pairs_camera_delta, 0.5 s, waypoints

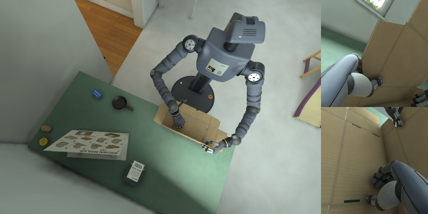R 142 112 1204, -7 26 96, 62 77 -17, 26, tips 15 27 124, 20 67 125, 3 67 125, -13 68 121, -28 70 109. L 305 261 1093, -90 -25 35, 39 -82 42, 0, tips 25 -45 122, 22 -56 127, 4 -51 125, -12 -48 120, -27 -48 108. Base. Camera 1981, 5 -28 -96

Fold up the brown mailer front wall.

R: position x=-59 y=-27 z=-47 rotation rx=-5.7 ry=+4.3 rz=-4.5 grip=+1 thumb thumb_x=+0 thumb_y=+0 thumb_z=+0 index index_x=+0 index_y=+0 index_z=+0 middle middle_x=+0 middle_y=+0 middle_z=+0 ring ring_x=+0 ring_y=+0 ring_z=+0 little little_x=+0 little_y=-1 little_z=+0 | L: position x=-3 y=+1 z=+11 rotation rx=+0.4 ry=+1.5 rz=+0.1 thumb thumb_x=-1 thumb_y=-29 thumb_z=-18 index index_x=-3 index_y=+28 index_z=-14 middle middle_x=+0 middle_y=+7 middle_z=-3 ring ring_x=+0 ring_y=+2 ring_z=-1 | base forward=+0 left=+0 turn_left=+0.0
